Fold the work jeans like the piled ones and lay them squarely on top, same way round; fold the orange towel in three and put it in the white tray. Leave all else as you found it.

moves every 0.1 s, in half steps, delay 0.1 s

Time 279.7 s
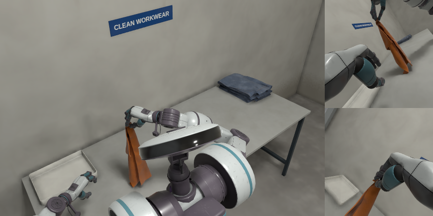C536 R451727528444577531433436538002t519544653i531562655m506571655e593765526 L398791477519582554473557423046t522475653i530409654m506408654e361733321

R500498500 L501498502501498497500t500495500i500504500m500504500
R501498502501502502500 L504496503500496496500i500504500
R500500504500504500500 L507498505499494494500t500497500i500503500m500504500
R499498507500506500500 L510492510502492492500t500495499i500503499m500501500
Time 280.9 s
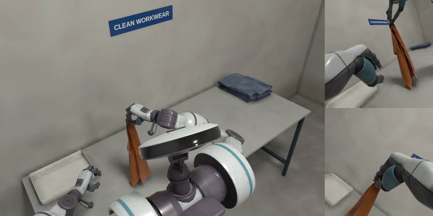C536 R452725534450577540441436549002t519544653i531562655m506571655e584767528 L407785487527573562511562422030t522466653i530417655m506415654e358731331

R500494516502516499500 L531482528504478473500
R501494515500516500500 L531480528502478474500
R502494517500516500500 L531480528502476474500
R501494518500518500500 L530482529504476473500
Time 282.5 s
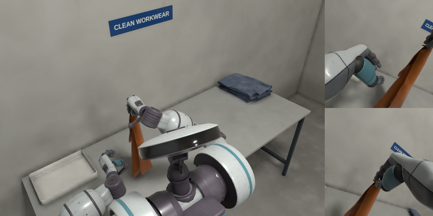C536 R453722549473578556467438571002t518544653i531562655m506571655e563765533 L431769510525545586588526461034t522469653i530415655m506415655e362760373

R499498503502504499500 L503496505502492495500e582628483
R499496503502504499500 L502494504503492494500e588622486
R500498504500504500500 L507494508503492494500e595614494
R501498506500506500500 L505494509502492492500e602608499
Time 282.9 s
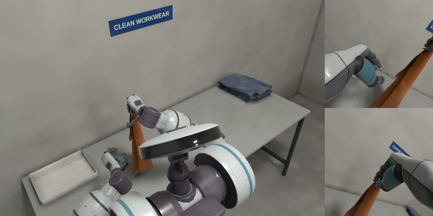C536 R453721550476578557470438572002t518544653i531562655m506571655e561764533 L435767513523543587592520465034t522469653i530415655m506415655e382790372

R502496508500506500500 L503494510501488490500e598592508
R500500509499510498500 L511496512501484486500e584570534
R500494512500512500500 L519488519504482482500
R498498513500510500500 L520488521502484483500
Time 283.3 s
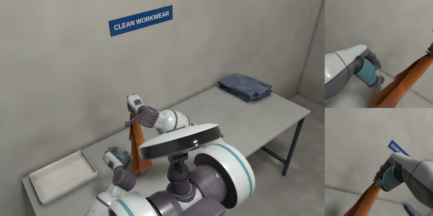C536 R453720552479579558474438574002t517544653i531562655m506571655e557763534 L436765515520541589596511474034t522469653i530415655m506415655e399805378

R500500512500508500500 L518490517501486486500
R500498509500508500500 L515490515501490490500
R500496504 L512494509502492492500
L506496506502494495500
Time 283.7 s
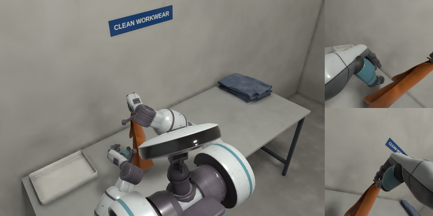C536 R453721554482579559478438576002t517544653i531562655m506571655e555762534 L440763519516538591598502482034t522469653i530415655m506415655e407809386

R500498500499502498500 L504498503
hold
hold
hold
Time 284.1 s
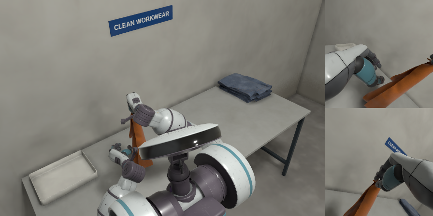C536 R453720554483579559479439576002t517544653i531562655m506571655e554762534 L440762519515537592599500484034t522469653i530415655m506415655e408809387

hold
R500500500
hold
hold
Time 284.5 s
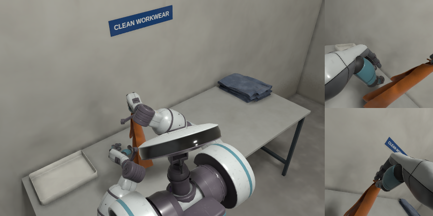C536 R453720554484579559479439576002t517544653i531562655m506571655e555762534 L440762519515537592599501484034t522469653i530415655m506415655e408809387

hold
hold
hold
hold
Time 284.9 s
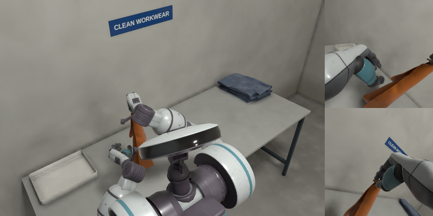C536 R453720554484579559479439576002t517544653i531562655m506571655e554762534 L440762519515537592599501484034t522469653i530415655m506415655e408809387

hold
hold
hold
hold
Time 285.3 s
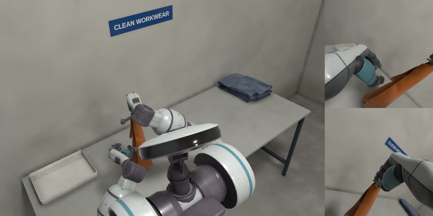C536 R453720554484579559479439576002t517544653i531562655m506571655e555762534 L440762519515537592599501484034t522469653i530415655m506415655e408809387

hold
hold
hold
hold
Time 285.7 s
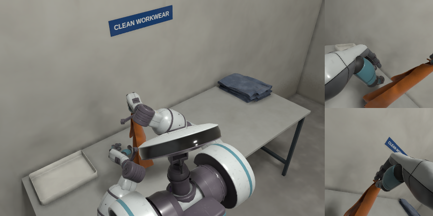C536 R453720554484579559479439576002t517544653i531562655m506571655e555762534 L440762519515537592599501484034t522469653i530415655m506415655e408809387

hold
hold
hold
hold
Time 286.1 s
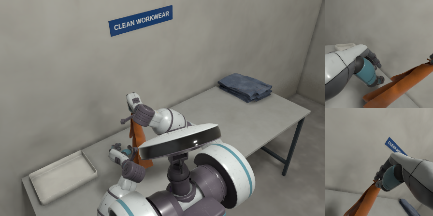C536 R453720554484579559479439576002t517544653i531562655m506571655e555762534 L440762519515537592599501484034t522469653i530415655m506415655e408809387

hold
hold
hold
hold
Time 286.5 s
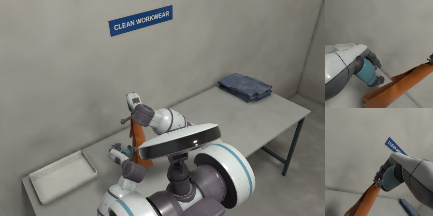C536 R453720554484579559479439576002t517544653i531562655m506571655e555762534 L440762519515537592599501484034t522469653i530415655m506415655e408809387

hold
hold
hold
hold
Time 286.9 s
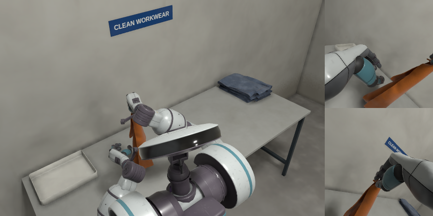C536 R453720554484579559479439576002t517544653i531562655m506571655e555762534 L440762519515537592599501484034t522469653i530415655m506415655e408809387

hold
hold
hold
hold
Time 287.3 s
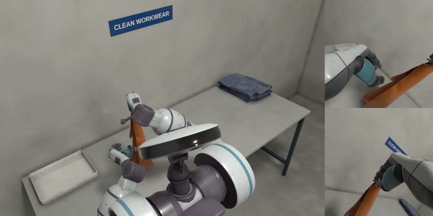C536 R453720554484579559479439576002t517544653i531562655m506571655e555762534 L440762519515537592599501484034t522469653i530415655m506415655e408809387

hold
hold
hold
hold
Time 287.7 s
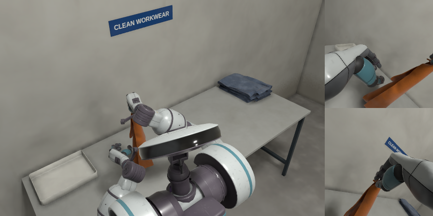C536 R453720554484579559479439576002t517544653i531562655m506571655e555762534 L440762519515537592599501484034t522469653i530415655m506415655e408809387

hold
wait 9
L499500503
L499500507
L499500514
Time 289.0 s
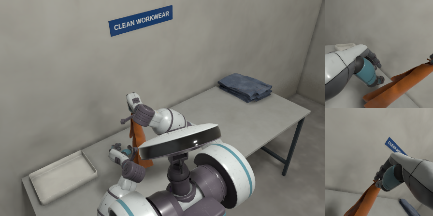C536 R453720554484579559479439576002t517544653i531562655m506571655e554762534 L440763520515537592599501484034t522469653i530415655m506415655e408809388

L497502520
L496502527
L498504533499502498500
L499504537
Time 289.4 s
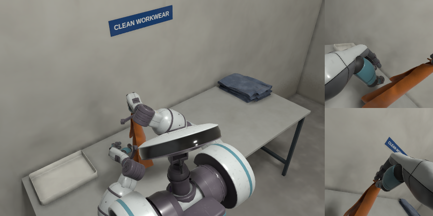C536 R453720554484579559479439576002t517544653i531562655m506571655e554762534 L440763523515537592599500484034t522469653i530415655m506415655e409809390

L498506538
L500506538
L500506538
L500508538
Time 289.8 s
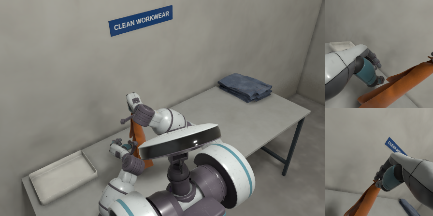C536 R453720554484579559479439576002t517544653i531562655m506571655e554762534 L440764533516538591599500483034t522469653i530415655m506415655e411808397

L502508538500502500500
L501510536
L503510535
L506510536
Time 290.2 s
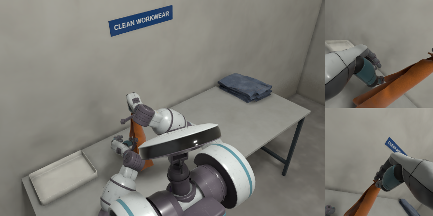C536 R453720554484579559479439576002t517544653i531562655m506571655e554762534 L440766540517538591598500482034t522469653i530415655m506415655e412807402

L506510536
L505512534
L506514531
L505514527
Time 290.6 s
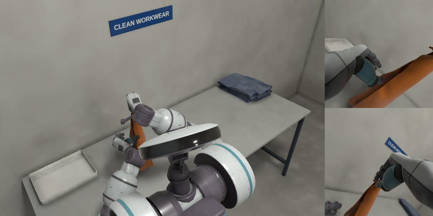C536 R453720554484579559479439576002t517544653i531562655m506571655e554762534 L441769548517538591598500482034t522469653i530415655m506415655e415807406

L504510520
L503508514
L502504508
hold
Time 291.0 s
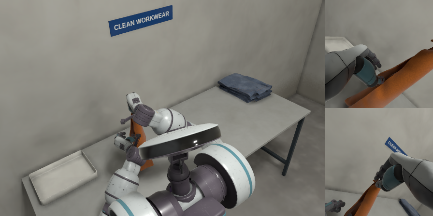C536 R453720554484579559479439576002t517544653i531562655m506571655e554762534 L442770552517538591598500482034t522469653i530415655m506415655e416807408

hold
hold
hold
hold
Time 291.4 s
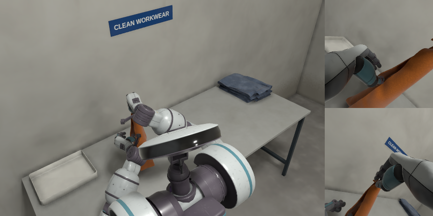C536 R453720554484579559479439576002t517544653i531562655m506571655e554762534 L442771552517538591598500482034t522469653i530415655m506415655e416807408

hold
hold
hold
hold
